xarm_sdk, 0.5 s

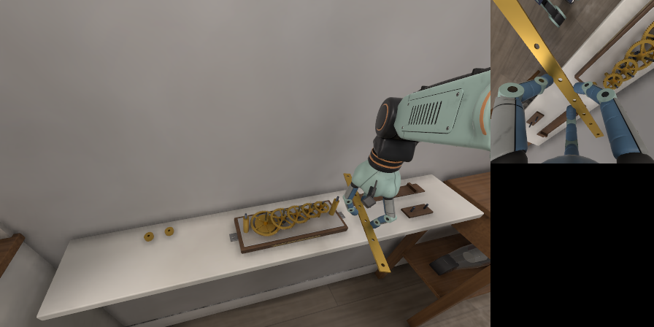R 333 -170 125, -2 -1 -100, 98 20 -2, 46, tips 0 -41 147, 10 5 147, -36 19 147. Base. Camera 65 190 558, 75 -18 -63, -23 -97 0
arm.set_servo_cartesian([333.3, -170.1, 125.4, -179.0, 0.6, 101.8])
arm.set_gripper_position(274)
arm.move_thumb(0.0, -40.8, 146.7)
arm.move_index(9.6, 5.4, 147.2)
arm.move_middle(-36.3, 18.7, 146.9)
base.move(0.0, 0.0, 0.0)

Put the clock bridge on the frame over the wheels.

arm.set_servo_cartesian([359.6, -130.9, 125.9, -179.0, 0.4, 82.5])
arm.set_gripper_position(185)
arm.move_thumb(0.0, -39.1, 146.5)
arm.move_index(1.6, 0.7, 142.2)
arm.move_middle(-33.3, 20.4, 146.7)
